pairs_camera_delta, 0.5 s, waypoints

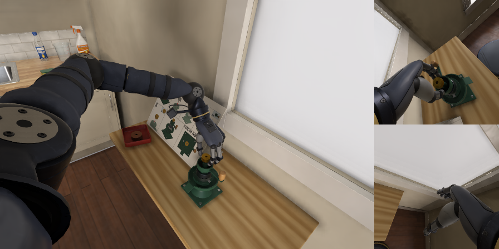R 322 31 176, -5 81 59, 94 -16 30, 96, tips 15 -12 123, 21 106 124, 4 106 125, -13 107 122, -28 104 102. L 65 112 673, -6 80 59, -66 -48 58, 36, tips 15 -21 124, 23 -72 126, 7 -72 125, -10 -41 64, -22 -39 58. Camera 661, 5 -81 -59

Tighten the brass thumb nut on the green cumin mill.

R: position x=+0 y=+0 z=+0 rotation rx=+0.0 ry=+0.0 rz=-0.1 | L: position x=+0 y=+0 z=-1 rotation rx=+1.9 ry=-35.2 rz=-26.2 grip=-1 thumb thumb_x=+0 thumb_y=+0 thumb_z=+0 index index_x=+0 index_y=+1 index_z=+0 middle middle_x=+0 middle_y=+0 middle_z=+0 ring ring_x=+0 ring_y=+0 ring_z=+2 little little_x=+0 little_y=+0 little_z=+2
